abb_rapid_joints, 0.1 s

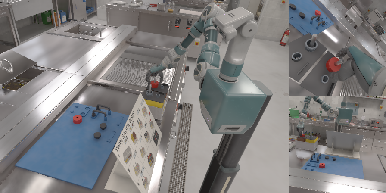R joints 21 133 -82 121 68 9 39, 235 -527 174, -1 0 -100, 97 -23 -1, 61, tips 15 9 124, 24 85 125, 7 85 125, -10 40 66, -21 39 60. Torso joints 838. Base. Camera 475 683 892, -12 -82 -57, -99 10 8
MoveAbsJ [20.7,133.3,-81.8,120.7,68.2,8.8,39.2], vmax, fine, tool0;
g_MoveTo 61.1;
Set_thumb [15.0,8.7,124.1];
Set_index [23.5,84.7,125.4];
Set_middle [6.6,84.8,125.4];
Set_ring [-9.9,40.4,66.0];
Set_little [-21.2,39.0,59.6];
Set_torso [838.0];
Set_base [0.0,0.0,0.0];

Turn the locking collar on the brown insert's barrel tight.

MoveAbsJ [9.3,133.0,-79.2,116.1,57.1,23.2,44.0], vmax, fine, tool0;
g_MoveTo 61.0;
Set_thumb [15.0,8.5,124.1];
Set_index [23.4,85.1,125.6];
Set_middle [6.6,85.2,125.2];
Set_ring [-9.9,40.5,65.5];
Set_little [-21.6,39.6,59.1];
Set_base [0.0,0.1,0.0];
